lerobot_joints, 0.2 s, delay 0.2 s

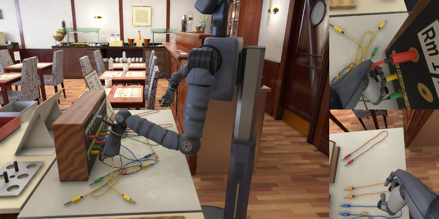R joints 82 74 -118 120 -131 46 -15, 453 -294 141, 40 64 -65, 9 -74 -67, 11, tips 17 28 106, 17 66 108, 7 43 74, -10 40 66, -21 39 59. L joints 0 13 2 107 2 -84 138, 508 319 75, 73 -27 -62, 32 -67 67, 0, tips 17 -39 104, 19 -53 107, 6 -45 63, -10 -42 57, -22 -41 51. Torso joints 791. Camera -139 1190 635, 33 -89 -31, -93 -35 1
{"right_j1.pos": 82.4, "right_j2.pos": 74.2, "right_j3.pos": -117.9, "right_j4.pos": 120.0, "right_j5.pos": -131.4, "right_j6.pos": 46.0, "right_j7.pos": -14.6, "right_grip.pos": 12, "right_thumb_x.pos": 17.3, "right_thumb_y.pos": 28.3, "right_thumb_z.pos": 106.3, "right_index_x.pos": 17.3, "right_index_y.pos": 66.1, "right_index_z.pos": 108.1, "right_middle_x.pos": 6.5, "right_middle_y.pos": 43.5, "right_middle_z.pos": 73.9, "right_ring_x.pos": -10.2, "right_ring_y.pos": 39.9, "right_ring_z.pos": 65.8, "right_little_x.pos": -21.2, "right_little_y.pos": 39.3, "right_little_z.pos": 59.1, "left_j1.pos": -0.1, "left_j2.pos": 12.7, "left_j3.pos": 1.9, "left_j4.pos": 106.6, "left_j5.pos": 1.7, "left_j6.pos": -83.7, "left_j7.pos": 138.1, "left_grip.pos": 0, "left_thumb_x.pos": 16.7, "left_thumb_y.pos": -38.7, "left_thumb_z.pos": 104.2, "left_index_x.pos": 19.1, "left_index_y.pos": -53.2, "left_index_z.pos": 106.5, "left_middle_x.pos": 6.1, "left_middle_y.pos": -44.7, "left_middle_z.pos": 63.2, "left_ring_x.pos": -9.8, "left_ring_y.pos": -41.6, "left_ring_z.pos": 56.9, "left_little_x.pos": -21.7, "left_little_y.pos": -41.3, "left_little_z.pos": 51.3, "t1.pos": 791.1}

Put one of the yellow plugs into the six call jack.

{"right_j1.pos": 82.4, "right_j2.pos": 74.2, "right_j3.pos": -117.9, "right_j4.pos": 119.9, "right_j5.pos": -131.4, "right_j6.pos": 46.0, "right_j7.pos": -14.6, "right_grip.pos": 12, "right_thumb_x.pos": 17.5, "right_thumb_y.pos": 28.4, "right_thumb_z.pos": 106.3, "right_index_x.pos": 17.2, "right_index_y.pos": 66.1, "right_index_z.pos": 108.2, "right_middle_x.pos": 6.5, "right_middle_y.pos": 43.5, "right_middle_z.pos": 74.1, "right_ring_x.pos": -10.3, "right_ring_y.pos": 39.8, "right_ring_z.pos": 65.7, "right_little_x.pos": -21.5, "right_little_y.pos": 39.3, "right_little_z.pos": 58.5, "left_j1.pos": -0.8, "left_j2.pos": 12.6, "left_j3.pos": 2.0, "left_j4.pos": 107.7, "left_j5.pos": 1.6, "left_j6.pos": -83.7, "left_j7.pos": 138.0, "left_grip.pos": 0, "left_thumb_x.pos": 19.6, "left_thumb_y.pos": -54.1, "left_thumb_z.pos": 95.5, "left_index_x.pos": 22.1, "left_index_y.pos": -37.9, "left_index_z.pos": 96.7, "left_middle_x.pos": 6.1, "left_middle_y.pos": -44.9, "left_middle_z.pos": 62.8, "left_ring_x.pos": -9.8, "left_ring_y.pos": -42.6, "left_ring_z.pos": 55.9, "left_little_x.pos": -21.1, "left_little_y.pos": -40.6, "left_little_z.pos": 51.8, "t1.pos": 791.3}
